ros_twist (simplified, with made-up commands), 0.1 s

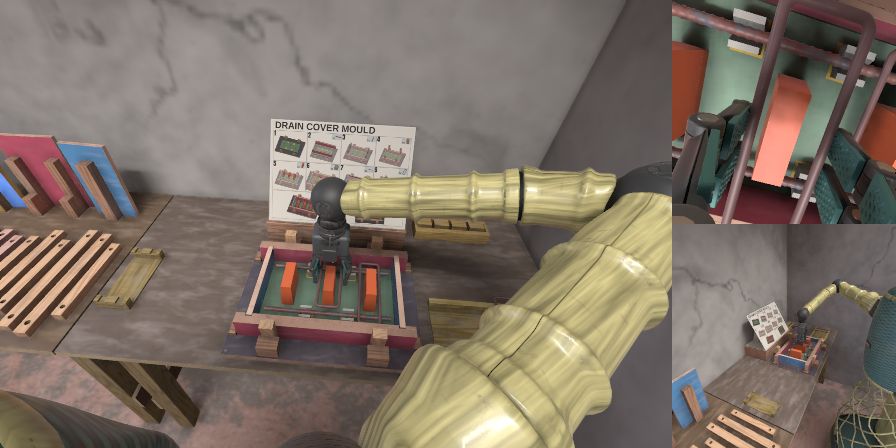R 554 -341 879, -1 -1 -100, -31 -95 1, 59. Base. Camera 66 -222 1492, 72 -19 -67, -23 -97 3

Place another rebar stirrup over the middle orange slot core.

twist: {linear: {x: -0.006, y: 0.004, z: -0.052}, angular: {x: 0.00, y: 0.00, z: 0.00}}
gripper: {position: 0.054}
cmd_vel: {linear: {x: 0.000, y: 0.000}, angular: {z: 0.00}}
